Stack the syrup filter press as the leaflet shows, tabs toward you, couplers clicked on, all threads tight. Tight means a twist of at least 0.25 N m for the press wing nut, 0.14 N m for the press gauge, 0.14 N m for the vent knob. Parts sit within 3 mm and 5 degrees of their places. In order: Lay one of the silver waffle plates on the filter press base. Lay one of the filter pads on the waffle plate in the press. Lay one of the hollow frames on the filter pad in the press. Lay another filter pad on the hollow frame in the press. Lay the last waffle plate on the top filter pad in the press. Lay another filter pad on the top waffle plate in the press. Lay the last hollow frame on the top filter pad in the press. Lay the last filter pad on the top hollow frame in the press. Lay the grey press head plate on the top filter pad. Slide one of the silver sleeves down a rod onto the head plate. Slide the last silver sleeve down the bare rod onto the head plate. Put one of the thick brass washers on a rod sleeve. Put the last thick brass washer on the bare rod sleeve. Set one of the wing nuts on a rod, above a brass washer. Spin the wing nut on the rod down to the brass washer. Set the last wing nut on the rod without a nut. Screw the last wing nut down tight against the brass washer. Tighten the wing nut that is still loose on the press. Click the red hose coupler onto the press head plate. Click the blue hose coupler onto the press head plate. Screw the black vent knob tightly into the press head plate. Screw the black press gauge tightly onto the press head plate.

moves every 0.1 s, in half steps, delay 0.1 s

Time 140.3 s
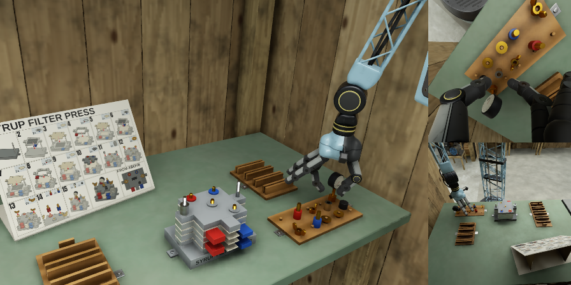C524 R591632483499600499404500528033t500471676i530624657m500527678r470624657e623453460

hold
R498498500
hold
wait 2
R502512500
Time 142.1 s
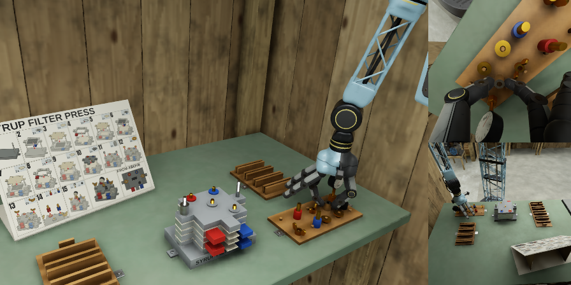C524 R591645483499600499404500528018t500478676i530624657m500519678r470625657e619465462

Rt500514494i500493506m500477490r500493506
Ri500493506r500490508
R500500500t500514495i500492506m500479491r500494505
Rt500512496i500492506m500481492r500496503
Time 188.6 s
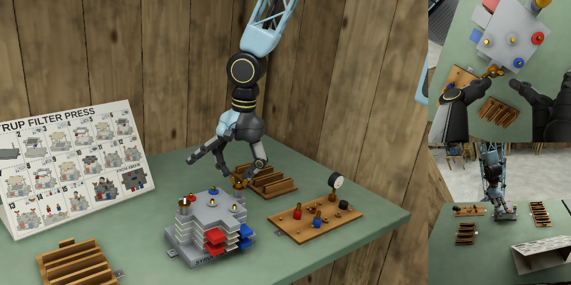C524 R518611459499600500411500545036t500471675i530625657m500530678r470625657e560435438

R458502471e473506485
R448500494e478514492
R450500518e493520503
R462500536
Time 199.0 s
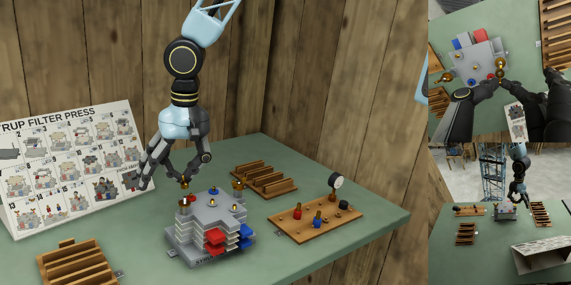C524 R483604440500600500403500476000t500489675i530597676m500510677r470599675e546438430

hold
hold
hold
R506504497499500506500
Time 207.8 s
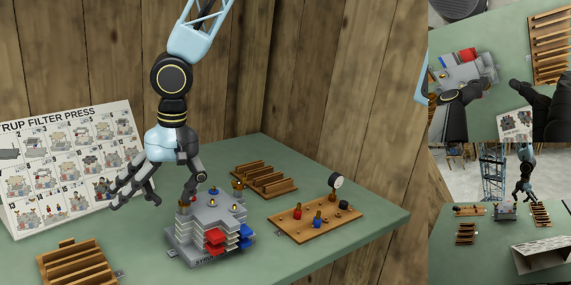C524 R478608424500600500404500471042t500465676i530622660m500530678r470625657e536438421

R512488512500420500500t500516496i500496503m500478493r500493506
R511492514500410500500t500501500i500504496m500501501r500502498
R513494514500408500500t500500501
R513494514500408500500t500497502m500511504
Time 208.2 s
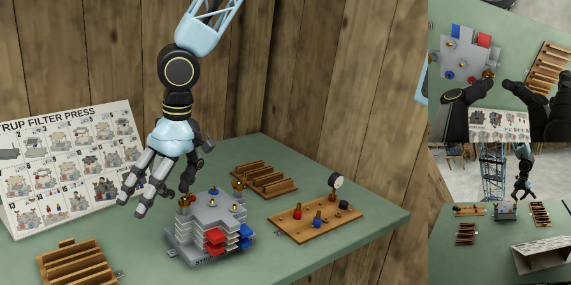C524 R481605426500600500438500421021t500474674i530621660m500518675r470621660e544438428

R513494514500410500500t500501501i500502498m500502501
R511496514500412500500t500501500i500499501m500495499r500500501
R511496512500422500500i500501500m500499500r500501500e542522537
R505498507500454500500t500502500i500500501m500497500r500499501e527516523
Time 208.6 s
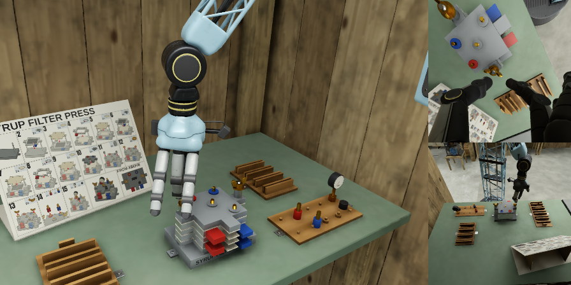C524 R483604429500600500500500400026t500473675i530624657m500522677r470625657e552442436

Rt500507498i500495504m500492497r500496504e507506507
R500500498t500500501i500499500m500499500r500499500
Rt500499501i500502498m500504501r500503497
R502498502500492500500t500499501m500504502
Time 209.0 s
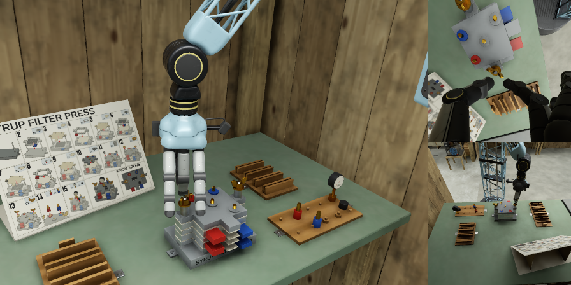C524 R484604430500600500513500401020t500476675i530622659m500519676r470622660e556444439

R505498507500462500500m500502501
R508496511500432500500
R510496510500432500500t500502499i500499501m500498499r500500501
R508496511500448500500t500501500m500500501
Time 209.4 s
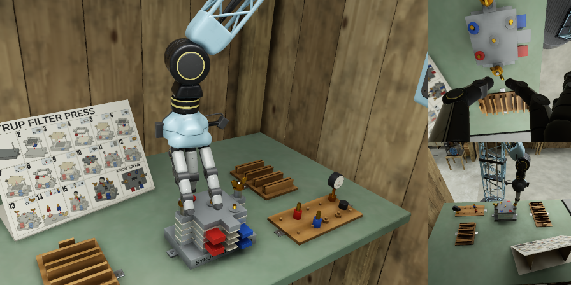C524 R485604431500600500545499411024t500475676i530625656m500522678r470625657e559445441

R503498506500470500500t500501500m500498500
Rt500504499i500496504m500493498r500497503
Rt500500501i500501500m500500499r500501499
Rm500502501
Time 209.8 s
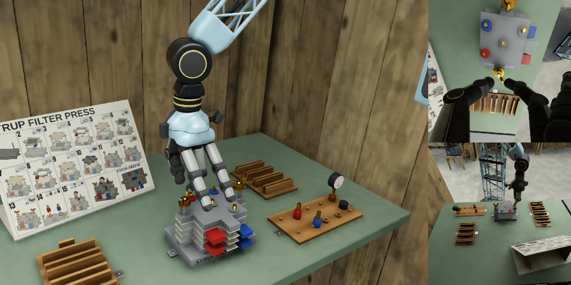C524 R485603432500600500561499421017t500478675i530623658m500518677r470623659e562447443

R502500500500500500500t500499501
R502510500500494500500
R500522500500486500500
R500534500500480500500
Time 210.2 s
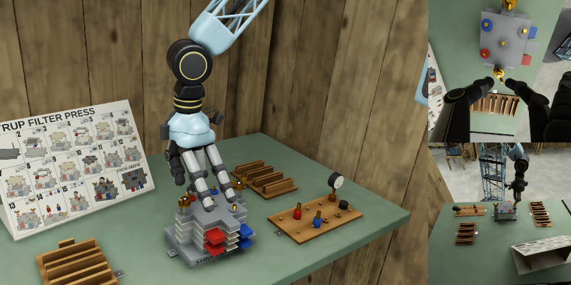C524 R486605432500600500563499423022t500476676i530624658m500522678r470625657e561447443

R502540500500480500500t500502500m500498500
R502530500500498500500t500503499m500496499r500499501
R500516498500526500500t500501500m500498500r500499500
R498504498500556500500t500504500m500497500r500499500e471478477
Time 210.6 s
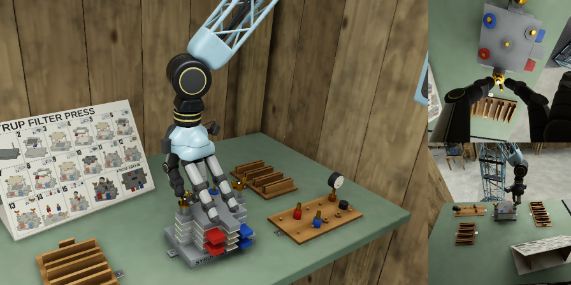C524 R486612432501600499568499426018t500478676i530624658m500519678r470625657e560453444

R500500500500578500500t500505498i500499500m500493497r500499501
R500498500500588500500t500505498i500498502m500493497r500497503
R502500500500590500500t500506498i500497502m500493498r500495504
R502498500500592500500t500506498i500498502r500492506
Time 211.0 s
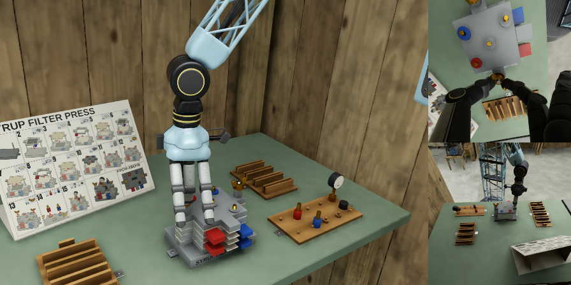C524 R485612432500600499516499401013t500480675i530620661m500516677r470622659e554449439

R500498498500594500500t500507498i500497502m500493498r500492506
R500500498500594500500i500499501m500491497r500493505
R502498500500594498500t500509497i500499501m500490496r500493505
R502498500500580498500i500499501m500489496r500492505
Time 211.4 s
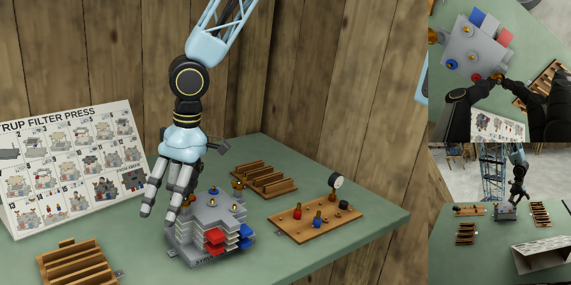C524 R485612432500600499450499414013t500479676i530614666m500516677r470613666e547444432

R502500498500558500500t500510496i500497502m500487495r500492505
R502498498500536500500i500496503r500492505
Rt500510497i500496503m500488496r500492505
Rt500509497i500496503r500492504
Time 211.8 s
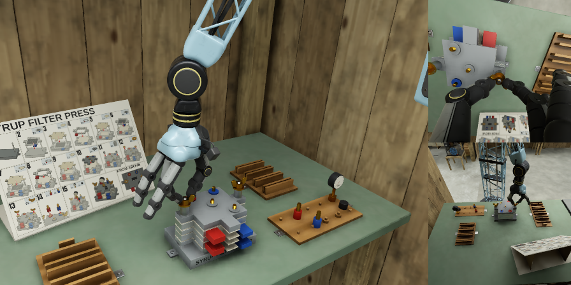C524 R485612433500600499422500437013t500480676i530611668m500516677r470603672e542441428

Ri500497502m500489496
R502500498500504500500m500490496r500496502
R502500498500516500500t500508497r500497501
R502500498500536500500m500491496
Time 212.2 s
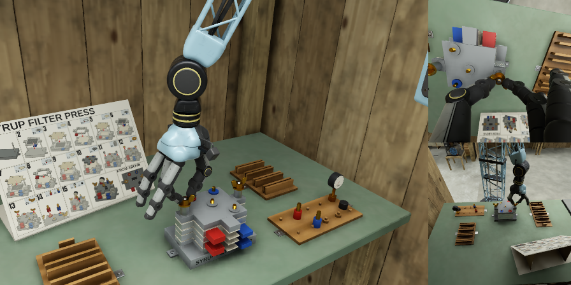C524 R485612433500600499420500440014t500479676i530608670m500516678r470596676e542441427

R502500498500536500500m500491497
R502500498500520500500i500499500
Rt500509497m500489496
Ri500498501m500488496
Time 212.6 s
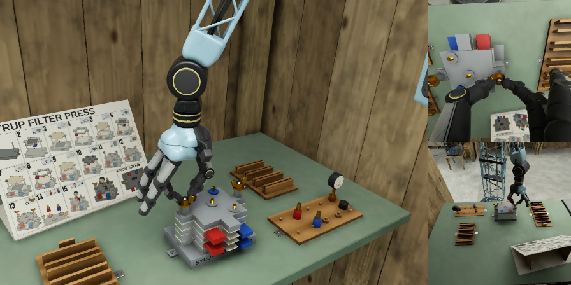C524 R485612433500600500412499453014t500480676i530607671m500517678r470594676e540440426

Ri500495503
R500500498500516500500
R500500498500534500500
R500498498500536500500
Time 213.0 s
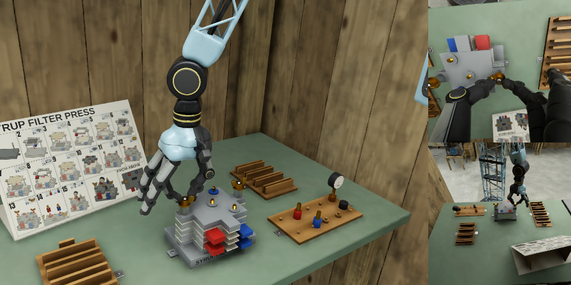C524 R485612433500600500409499459014t500480676i530602673m500517678r470594676e540440425

hold
Rt500508497i500499500m500489496
hold
Ri500498501m500490496
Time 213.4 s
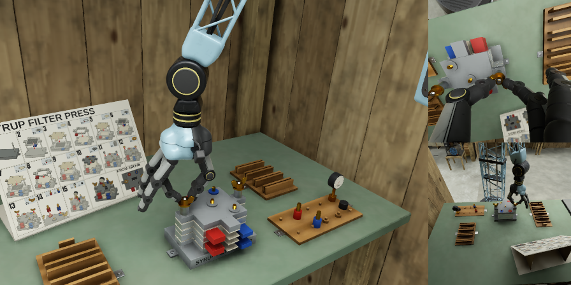C524 R485612433499600500405499469014t500479676i530601674m500517678r470594676e539439424

R502500498500518498500i500497501
R502500498500536498500
R500500498500536500500i500497501
Ri500497501m500489496
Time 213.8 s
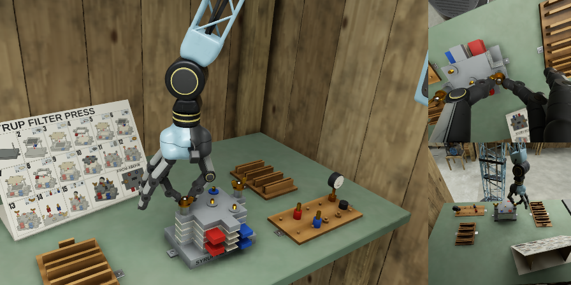C524 R485612433500600500402500482014t500479676i530597675m500517678r470594676e538439422

R502500498500510500500t500509497
Rm500488496
hold
R500500498500516500500
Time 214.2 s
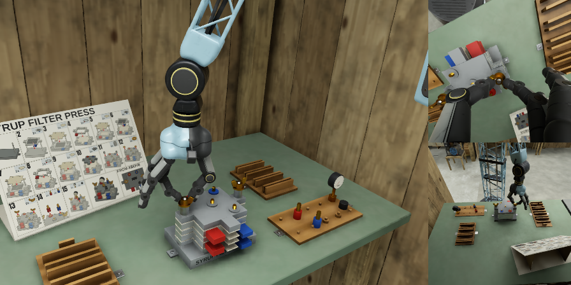C524 R485612433500600500401500486014t500479676i530595676m500517678r470594676e537439422

R500500498500536500500
R500500498500536500500
R500500498500522500500
hold
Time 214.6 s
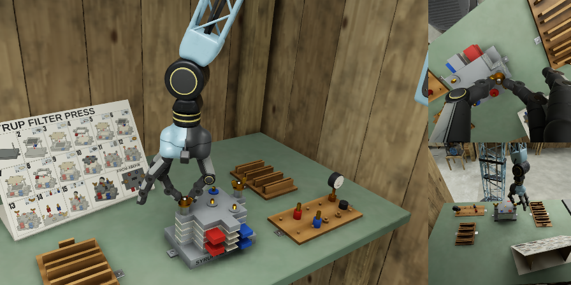C524 R485612433500600500400500503015t500479676i530595676m500517678r470594676e536438420

hold
R500500498500524500500m500489496
R500500498500538500500m500490496
R500500498500532500500t500508497
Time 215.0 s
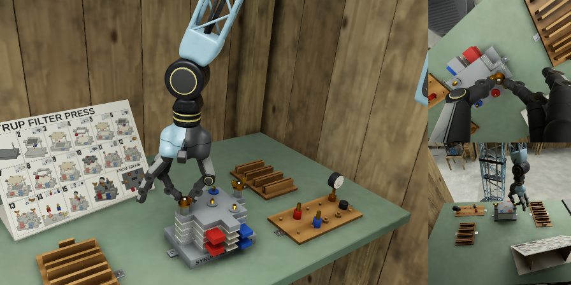C524 R485612433500600500401500511015t500479676i530595676m500517678r470594676e535438419

hold
hold
R500500498500524500500t500510497m500488496
R500500498500540500500
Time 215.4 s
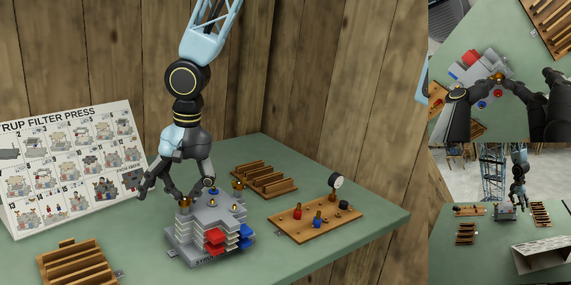C524 R485612433500600500402500520015t500479676i530595676m500517678r470594676e534438418

R500500498500532500500
hold
R500500498500510500500t500509497
Rm500489496
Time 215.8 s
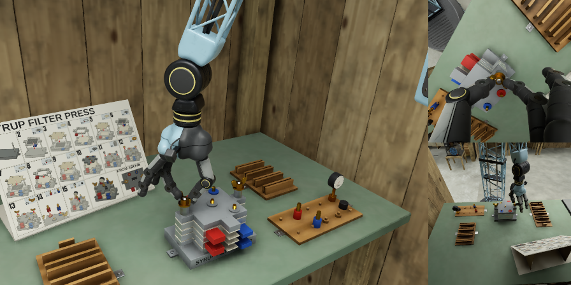C524 R485612433500600500406500534015t500479676i530595676m500517678r470594676e533437416

Rt500508497
R500500498500510500500m500490496
R500500498500524500500
R500500498500536500500
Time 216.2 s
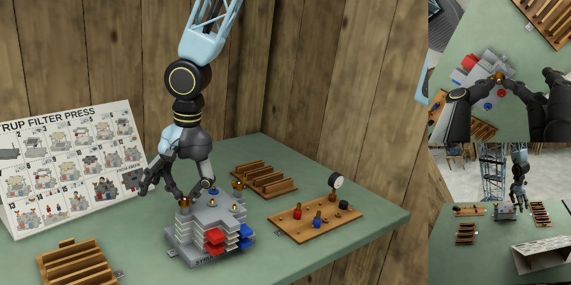C524 R485612433500600500408500538015t500479676i530595676m500518678r470594676e532437416

R500500498500528500500m500489496
R500500500500516500500t500509497m500487496
Rm500487495
Rt500510496
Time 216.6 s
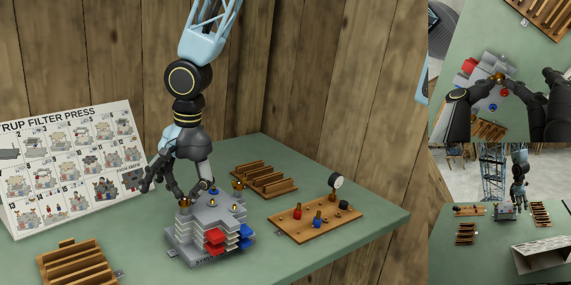C524 R485612433499600500412500547015t500479676i530595676m500518678r470594676e532437415

R500500498500510498500t500509496
R500500500500524498500
R500500500500536500500
R500498498500530500500t500511496m500485495
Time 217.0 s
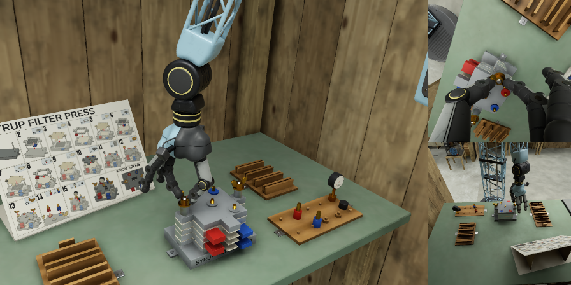C524 R485612433500600500415500553015t500479676i530595676m500517678r470594676e531437414

Rt500513496m500483494
Rt500513495m500482493
hold
R500500500500512500500t500512496m500484494
R500500500500524500500
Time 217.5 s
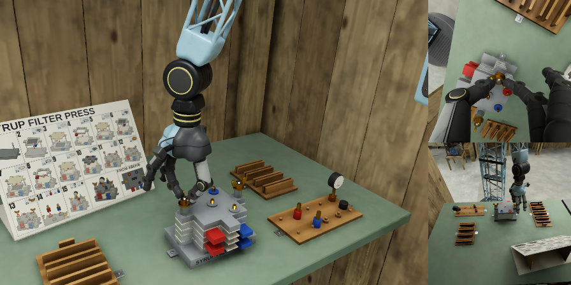C524 R485612433500600500419500559015t500479676i530595676m500517678r470594676e530437413

R500498500500536500500
R500498500500530500500t500511496m500485495
hold
hold
